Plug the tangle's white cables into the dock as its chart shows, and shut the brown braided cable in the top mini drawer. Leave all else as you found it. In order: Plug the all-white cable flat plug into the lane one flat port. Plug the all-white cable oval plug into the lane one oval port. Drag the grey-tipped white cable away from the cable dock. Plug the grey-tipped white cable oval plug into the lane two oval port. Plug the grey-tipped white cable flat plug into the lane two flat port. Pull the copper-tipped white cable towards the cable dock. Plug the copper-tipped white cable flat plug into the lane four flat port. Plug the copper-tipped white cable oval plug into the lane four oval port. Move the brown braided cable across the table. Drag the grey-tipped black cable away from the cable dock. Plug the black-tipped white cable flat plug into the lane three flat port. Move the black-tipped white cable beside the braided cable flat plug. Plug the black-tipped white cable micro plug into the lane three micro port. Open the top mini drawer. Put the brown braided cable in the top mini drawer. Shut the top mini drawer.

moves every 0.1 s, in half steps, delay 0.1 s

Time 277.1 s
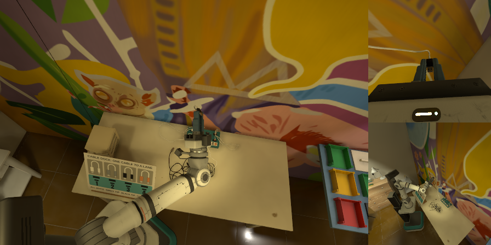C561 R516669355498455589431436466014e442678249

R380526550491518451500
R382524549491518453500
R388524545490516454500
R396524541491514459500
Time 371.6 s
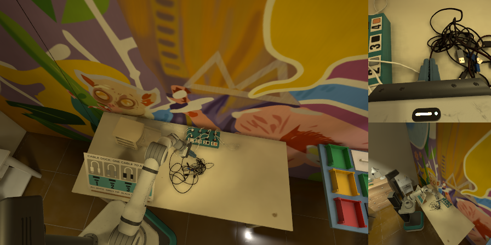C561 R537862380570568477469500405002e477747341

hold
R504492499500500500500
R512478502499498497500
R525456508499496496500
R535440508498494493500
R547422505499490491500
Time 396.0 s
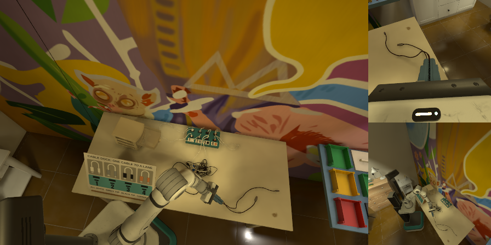C561 R566821297571557458449501414002e494703295

R408524509507542504500
R404550508508546507500
R409570508508548507500
R415582508508548507500
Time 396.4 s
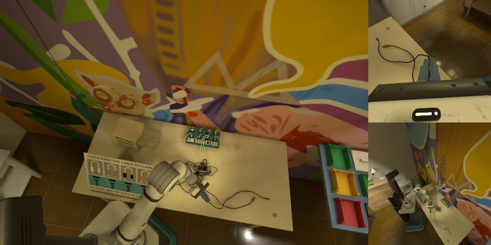C561 R547824299554561442425502434002e488704302

R424592506508548507500
R431596504508546507500
R440592503508540507500
R452582505509532505500
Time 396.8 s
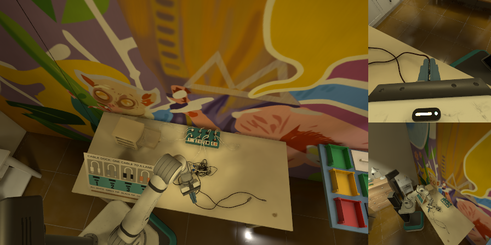C561 R530843301528567431407502463002e493716314

R467566504506524502500
R480552502504514501500
R489534501501506503500
R496518499
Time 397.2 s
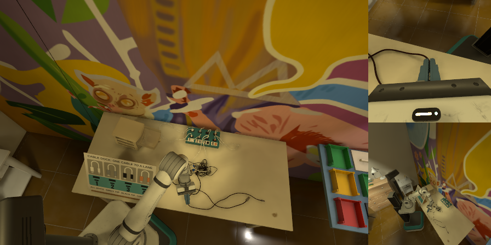C561 R522858301514570430402501481002e497727320

hold
hold
R500500500
hold
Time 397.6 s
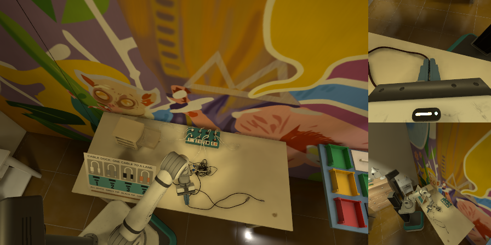C561 R521860301513570430402500482002e498729321

R500498500
R496492501
R489486501
R478478501
R468476502
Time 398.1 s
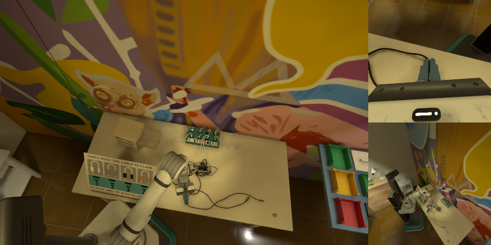C561 R520858302513571430402500481002e497728321

R457482502
R450496504
R454512504
R461522502
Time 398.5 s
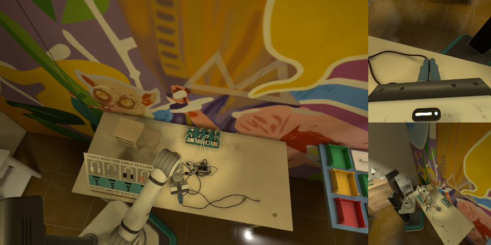C561 R510856302513571430402500481002e490724322

R472522501
R485518501
R494510500
hold
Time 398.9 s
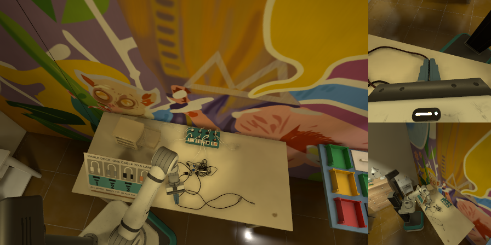C561 R505860303513570430402500481002e488728326

hold
R500498500500500500512
hold
hold
hold
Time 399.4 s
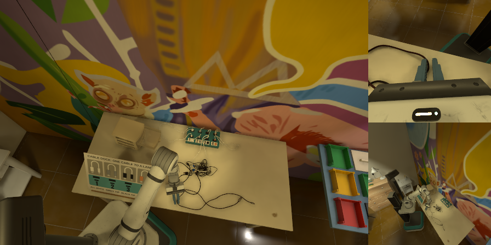C561 R505860303513570430402500482014e488728326

hold
hold
R502488501500494500500
R508474501502484501509
R526462498502470501500
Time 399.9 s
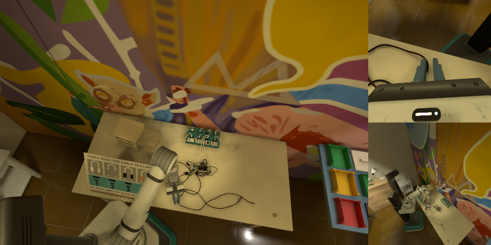C561 R506859303515571431402500478014e487727326

R546458496502458501517
R571462496502448501500
R590468494501442503513
R603476494501440503500
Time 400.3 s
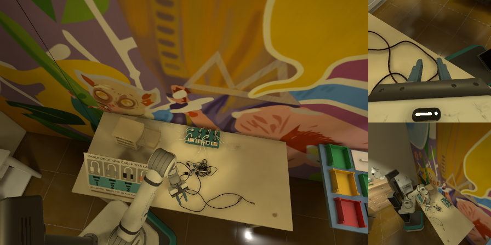C561 R518850302536572441415499447035e485718320

R609484494502442501507
R605492495502444501500
R600500498502446501507
R589510498502450501500
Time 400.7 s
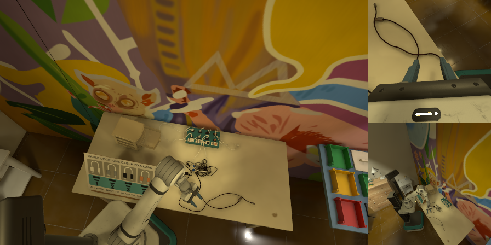C561 R541847301556573461444499417050e493713310

R581520498502454501504
R568526498502460501500
R553528499502466501500
R536524499502476501500
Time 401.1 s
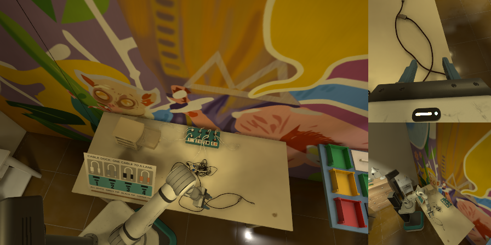C561 R557852301565574482474499404057e505716302

R523516499502484501500
hold
hold
R500500500
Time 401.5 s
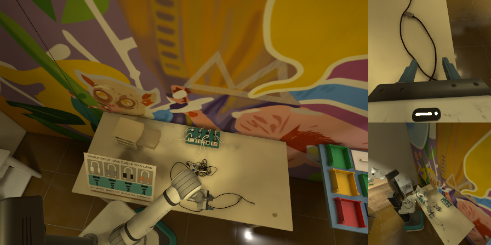C561 R561855301566575489484500401057e510719298

hold
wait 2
R499504504500494500504
R500512506500488500507
R499520508500486500500
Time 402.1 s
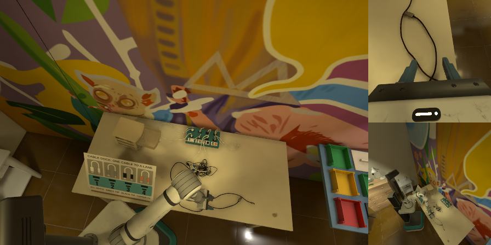C561 R561855301566575490485500401059e510719298

R499524508500486500500
R498522506500490500500
R499514504501494498500
R499506502
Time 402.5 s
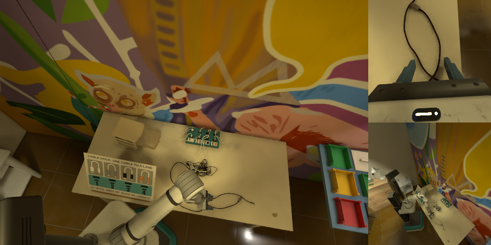C561 R561860303567575496494500400064e513723299

hold
hold
R500500500
R500504500
R500508500
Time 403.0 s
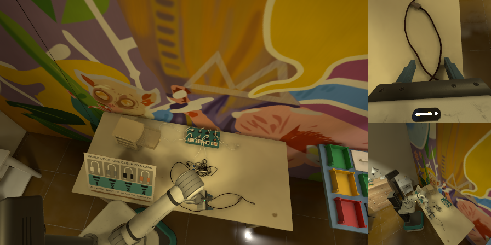C561 R561861303567574497495500400064e514724299

R500510500
R500510500
R500510500
R500500500
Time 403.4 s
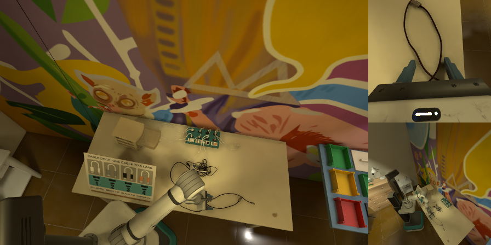C561 R561862303568574497496500400063e515726300

hold
hold
hold
hold
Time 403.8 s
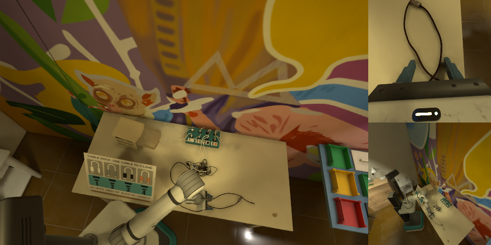C561 R561862303567574497496500400064e515726300

hold
R501500498500500500460
R501500498499500502460
R500502500499500502460
R500502500500500500460
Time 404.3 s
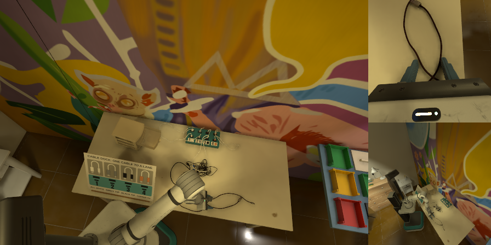C561 R561862303567574497496500400047e515725300

R498502499500500500490
R499502497500500500467
hold
hold
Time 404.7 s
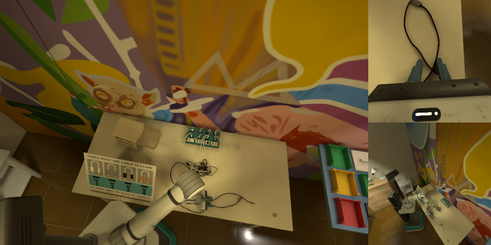C561 R561862303567574497496500400029e515726300

hold
hold
hold
hold
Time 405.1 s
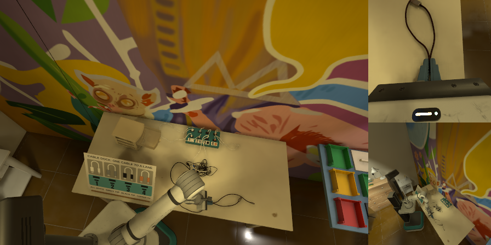C561 R561862303567574497496500400003e515726300

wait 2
R503490499
R503476499499498497500
R499456502499498496500
R495438503500496494500
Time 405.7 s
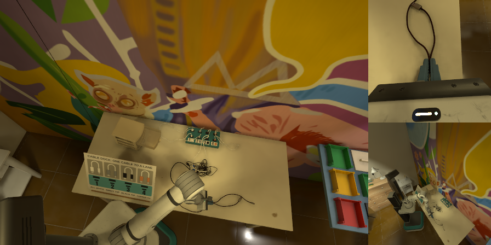C561 R561859303568574498497500400003e514724299

R491416503501494492500
R488398504501494490500
R481388506501494490500
R476384509499494489500
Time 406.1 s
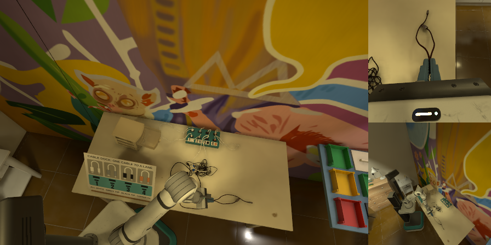C561 R559839304572569501501501400003e504709294

R473382510500494487500
R472384509500494487500
R470384509499494489500
R469384511501494490500
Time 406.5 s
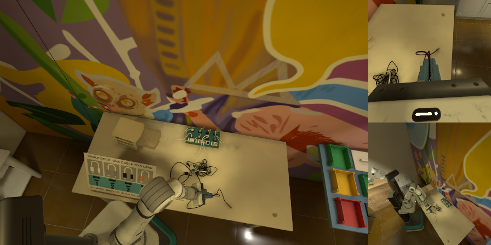C561 R553814306578563505505500400003e484692283

R469384511502492488500
R470384509500492487500
R472388509499494489500
R473396510501494490500
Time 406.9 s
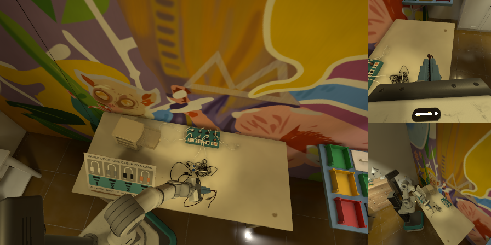C561 R545788308582556509511500401003e461681267

R478412509501494492500
R483430507500496494500
R490452505499498496500
R493470502501498496500
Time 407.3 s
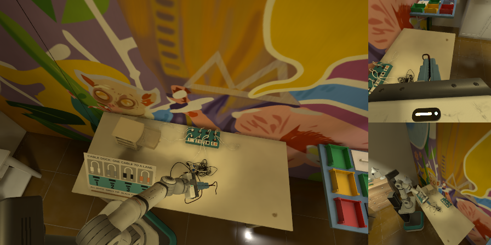C561 R541770310585551512514500401003e445678252

R497484501
hold
hold
hold
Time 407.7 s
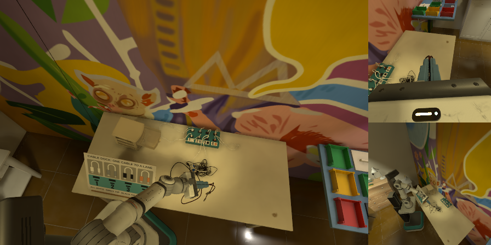C561 R540767310586550513515500401003e442678249

hold
hold
hold
hold
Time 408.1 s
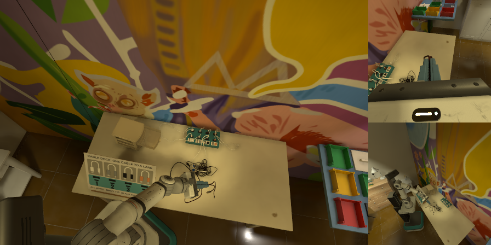C561 R540767310586550513515500401003e442678249

hold
hold
hold
hold
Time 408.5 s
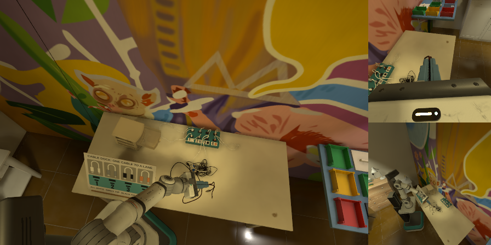C561 R540767310586550513515500401003e442678249

hold
hold
hold
hold
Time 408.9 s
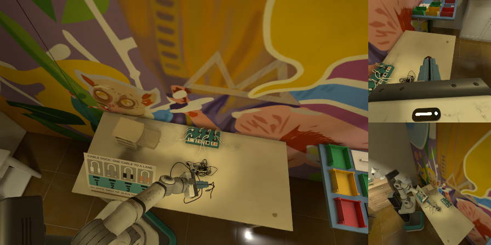C561 R540767310586550513515500401003e442678249

hold
hold
hold
hold
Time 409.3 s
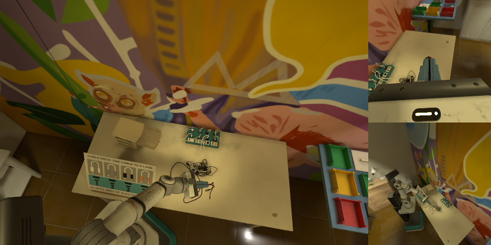C561 R540767310586550513515500401003e442678249

hold
hold
hold
hold
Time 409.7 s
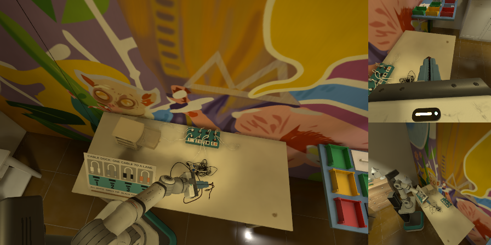C561 R540767310586550513515500401003e442678249

hold
R496498507500498500500
R492494516
R487490527498494499500
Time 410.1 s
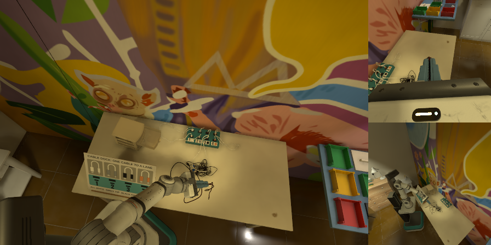C561 R540767311585550514516500401003e442678249

R483486539498490499500
R477482551499488502500
R471478562501486503500
R465472575499484502500
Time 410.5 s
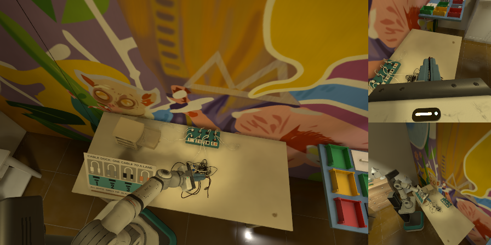C561 R535764320584551519523499403003e442678248

R459470585499482502500
R451468597499478502500
R444466606499474502500
R435468607499474502500
